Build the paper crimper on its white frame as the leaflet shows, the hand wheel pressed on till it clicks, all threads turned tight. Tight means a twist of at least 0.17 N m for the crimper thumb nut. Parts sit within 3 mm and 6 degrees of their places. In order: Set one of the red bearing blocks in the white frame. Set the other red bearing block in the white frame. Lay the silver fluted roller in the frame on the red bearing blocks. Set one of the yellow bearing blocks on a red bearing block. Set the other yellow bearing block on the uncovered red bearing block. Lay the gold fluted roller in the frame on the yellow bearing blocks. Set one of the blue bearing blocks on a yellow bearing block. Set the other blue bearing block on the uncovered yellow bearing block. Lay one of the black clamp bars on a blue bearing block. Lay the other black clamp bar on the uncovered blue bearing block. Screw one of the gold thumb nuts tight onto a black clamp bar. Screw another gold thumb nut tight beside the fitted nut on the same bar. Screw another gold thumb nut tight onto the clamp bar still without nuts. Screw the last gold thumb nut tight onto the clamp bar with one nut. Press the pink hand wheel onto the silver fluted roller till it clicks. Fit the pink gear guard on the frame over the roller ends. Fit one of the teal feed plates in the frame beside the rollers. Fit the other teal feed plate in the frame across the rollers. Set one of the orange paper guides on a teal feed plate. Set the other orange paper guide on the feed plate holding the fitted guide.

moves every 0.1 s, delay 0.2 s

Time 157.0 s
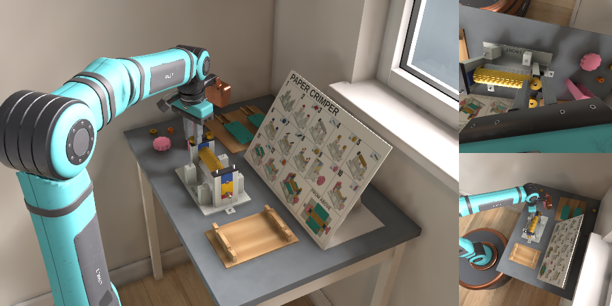C537 R475697525499600500431500573023

R500499499500566500500
R500499499500566500500
R500499499500566500500
R500499499500567500500
R500499499500567500500
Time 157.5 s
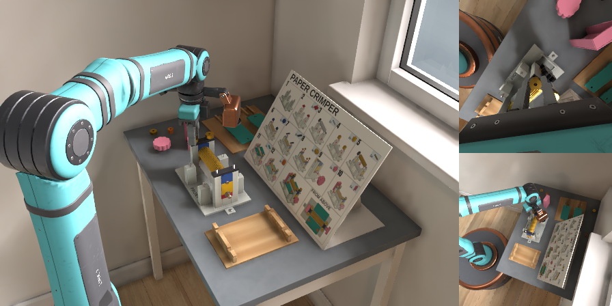C537 R475697526500600500537500593023

R500499499500563500500
R500499499500543500500
R500499499500522500500
hold
hold
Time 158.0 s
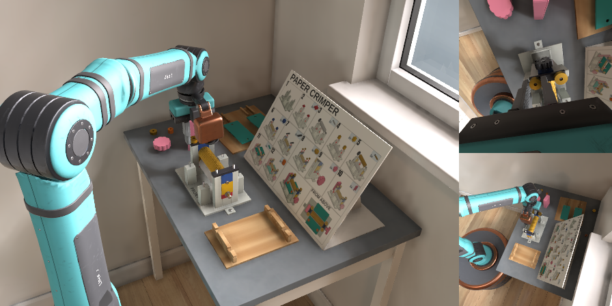C537 R475697525500600500592500539023

hold
R500498499500515500500
R500498499500530500500
R500498499500542500500
R500499499500541500500
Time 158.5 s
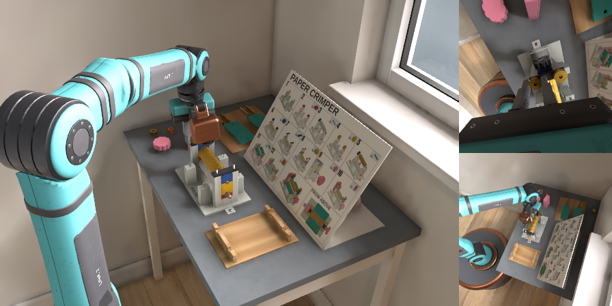C537 R475697525500600500596500529023

R500499499500529500500
hold
hold
hold
hold
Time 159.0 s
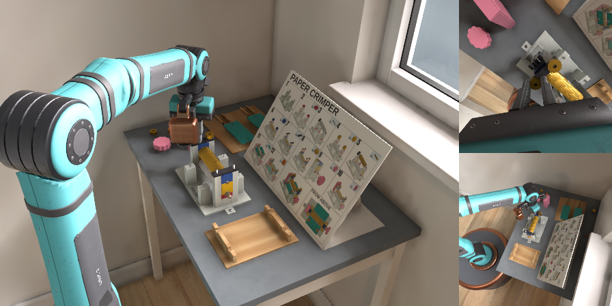C537 R475697526500600500599500485021

R500499498500501500516
hold
hold
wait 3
R500494499
R499486500
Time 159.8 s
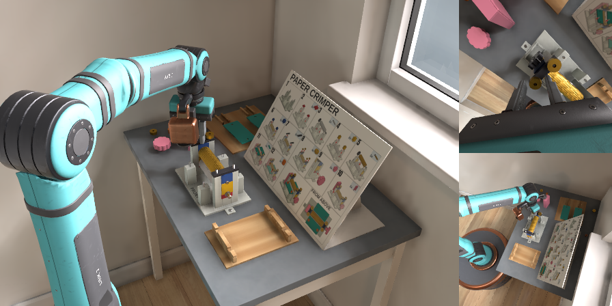C537 R475697525500600500599500485037

R494480507500494500500
R485480519500483500500
R476486535500470500500
R468495546500458500500
R465504550500450500500
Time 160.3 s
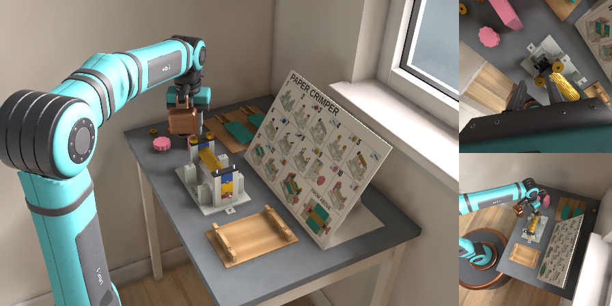C537 R472691530500600500600500496037

R465509549501446500500
R467512546501445500500
R468514543501444501500
R470517542500444501500
R470519541500444500500
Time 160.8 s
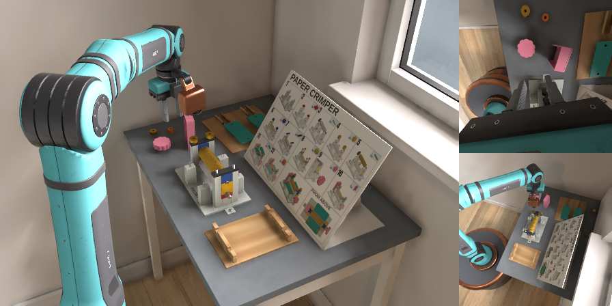C537 R457694551501600500573500568037

R470523542501444500500
R470527543501444500500
R471533540501448501500
R475538535501454501500
R481537525501465501500
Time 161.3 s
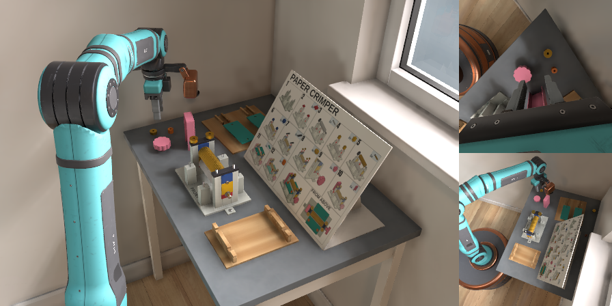C537 R444704571501600499494501600037

R490530514501477500500
R496518505501488500500
R499508501
hold
hold
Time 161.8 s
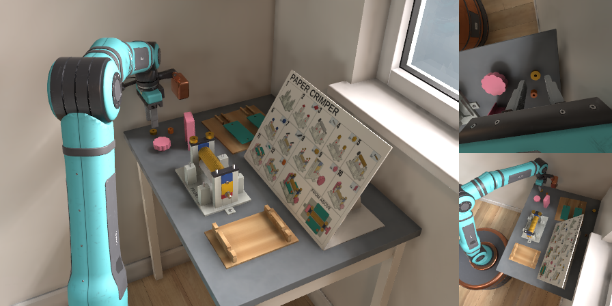C537 R437718580500600500453500588037

hold
R500503498
R500508498
R500515499
R500519499
R500518499
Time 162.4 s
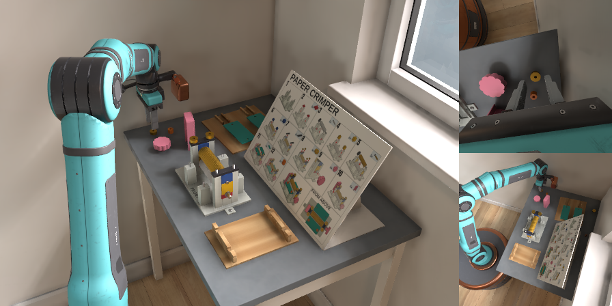C537 R437720580500600500453500588037

R500513499
R500506499
hold
hold
hold
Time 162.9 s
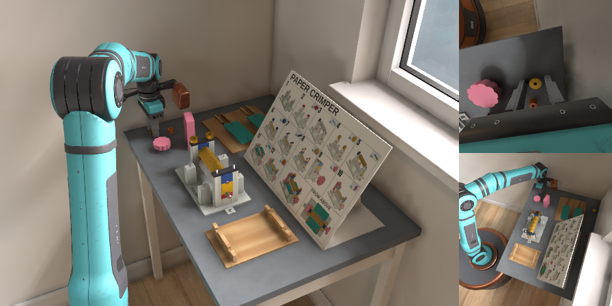C537 R437727580500600500453500588037

R500499499500500500463
hold
hold
hold
R500493498500499500500
R501483498500497500500
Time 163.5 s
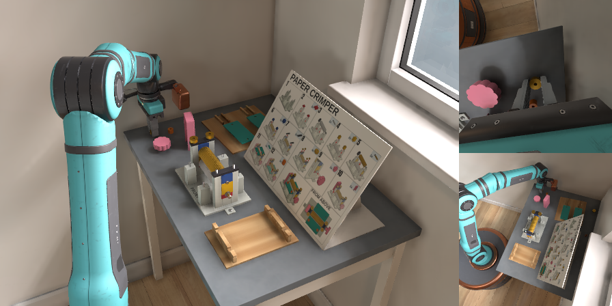C537 R437727580500600500453500588022

R506468492500489500500
R514454482500476500500
R523447469500462500500
R531447459500452500500
R536454453500446500500
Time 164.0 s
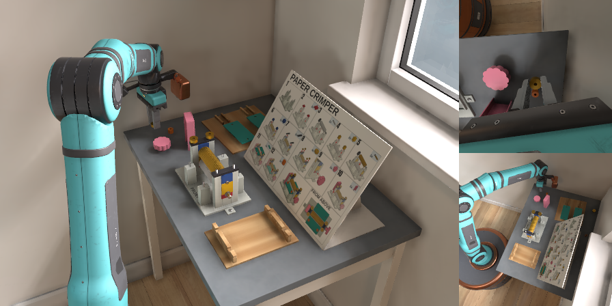C537 R440716576500600500437500578022

R537462452500442500500
R536468453500441500500
R534472455500442500500
R533476456500443500500
R533478456500443499500
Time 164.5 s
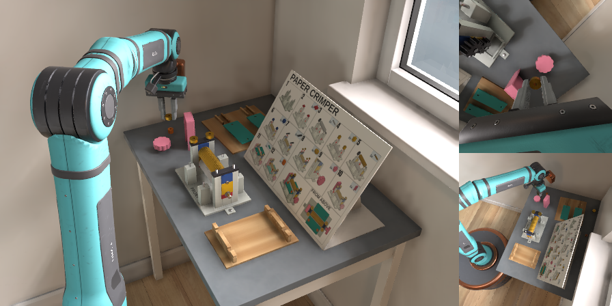C537 R456698556499600500400499504022

R533480457500443499500
R533481457500443499500
R533482456499443500500
R534483455499443500500
R535485454499443500500
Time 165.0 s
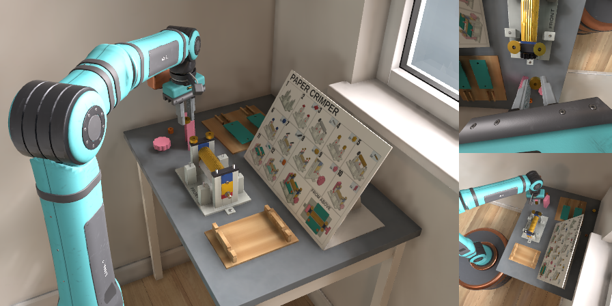C537 R471689537500600501434500425022

R537487453500444499500
R538489451500445499500
R540492449499447499500
R541495447499449499500
R539505449499454499500
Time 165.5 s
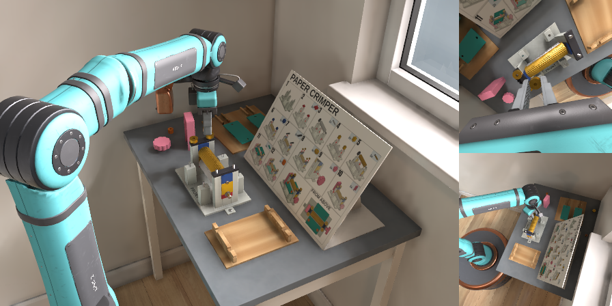C537 R487683517499600501515501401022

R535516454499461499500
R525523468499473499500
R513524483499485499500
R504517494
R500508499500498500500
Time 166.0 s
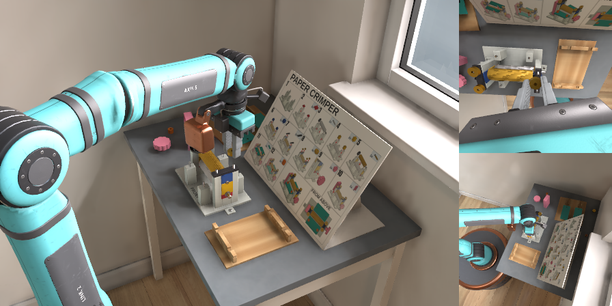C537 R502688498500600500569500428022

hold
hold
R500499499
hold
R500502499
R499507499
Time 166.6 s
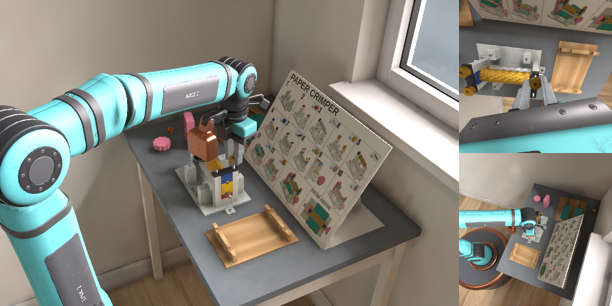C537 R503692497500600500571500430022

R499510499
R499510499
R499507500500516500500
R500504499500538500500
R500501499500556500500
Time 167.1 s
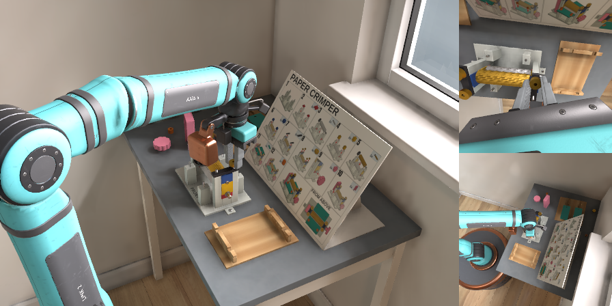C537 R503695497500600500571500429021

R500501499500563500500
R500501498500565500500
R500501498500565500500
R500501498500566500500
R500501498500566500500
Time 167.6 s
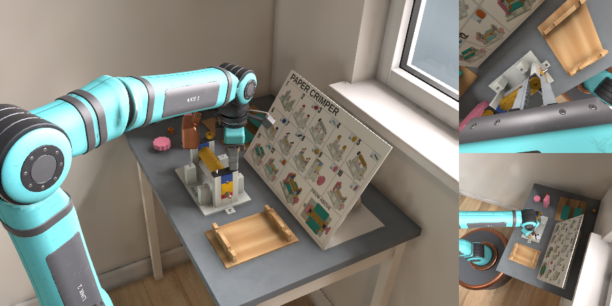C537 R503696497500600500493500400021

R500501498500566500500
R500501498499566500500
R500501498499566500500
R499501498499566500500
R499501498500565499500
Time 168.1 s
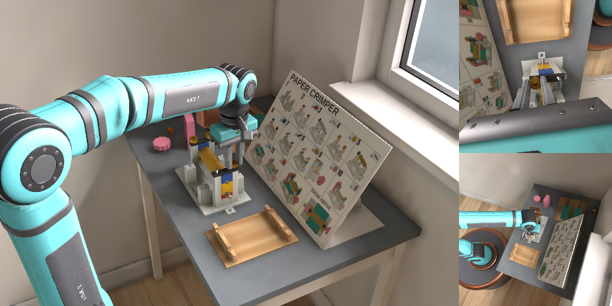C537 R503696497499600500411499454021

R499501498500565500500
R499501498500566500500
R500501498499566500500
R500501499499566500500
R500501499499566500500
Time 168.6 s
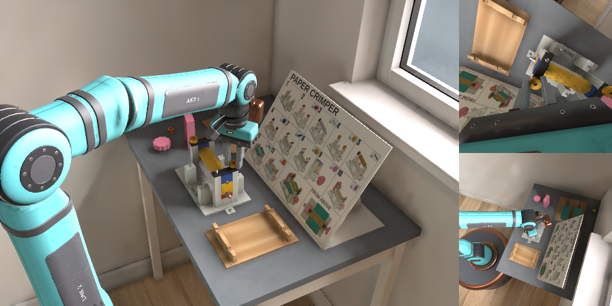C537 R503696497499600500414499551021

R500501499500566500500
R500501499500566500500
R500501499499565500500
R500501499499565500500
R500501499500566500500
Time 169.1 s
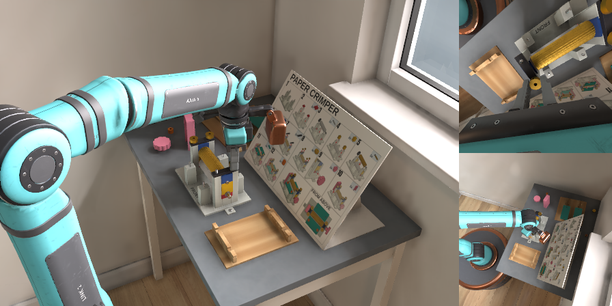C537 R503696497500600500508500600021

R500501499500566500500
R500501499500566500500
R500501499500566500500
R500501499500566500500
R500501499500566500500
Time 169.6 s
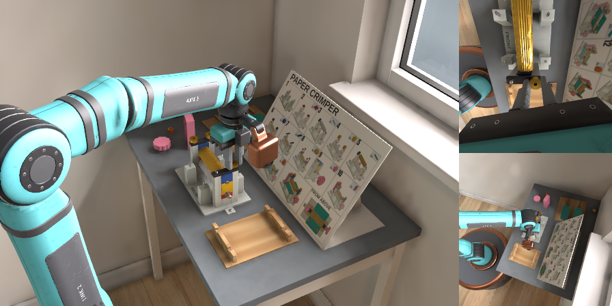C537 R503696497500600500584500555021

R500501499500565500500
R500501499500557500500
R500501499500536500500
R500501499500517500500
hold
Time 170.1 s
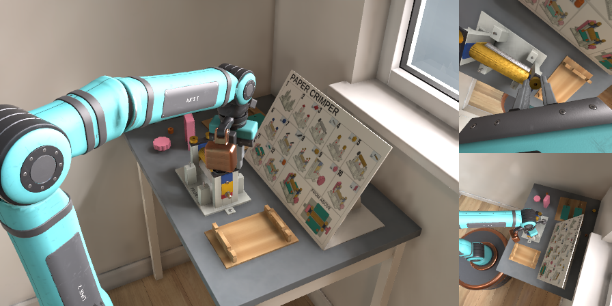C537 R503696497500600500593500464021

hold
hold
R500501499500477500510
R500501498500455500500
R500501498500439500500
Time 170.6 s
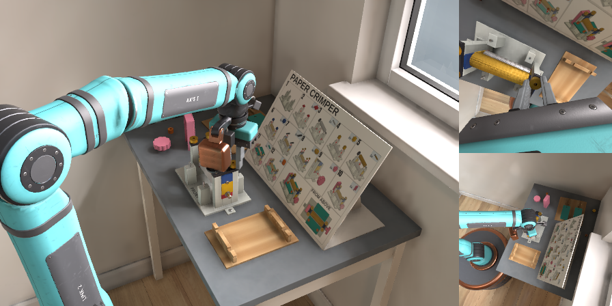C537 R503696497500600500590500457021

R499499499500435500500
R499498499500435500500
R499498500500435500500
R499499499500435500500
R499499499500435500500
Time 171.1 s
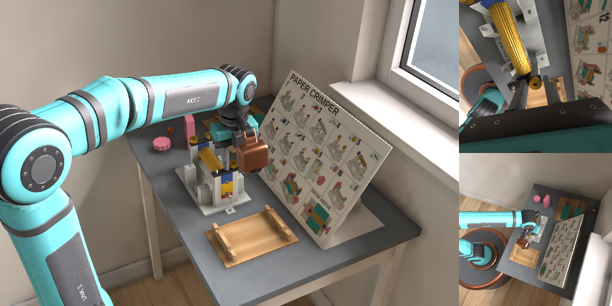C537 R503697497500600500588500547031

R499499499500435500500
R500499499501435500500
R500499499501435500500
R500499499501435500500
R499499499500435500500
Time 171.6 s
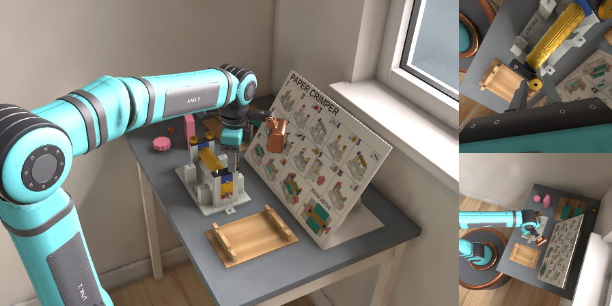C537 R503697497499600500507500600031

R499499499500435500500
R499499499500435500500
R500499499501435500500
R500499499501435500500
R500499499501435500500
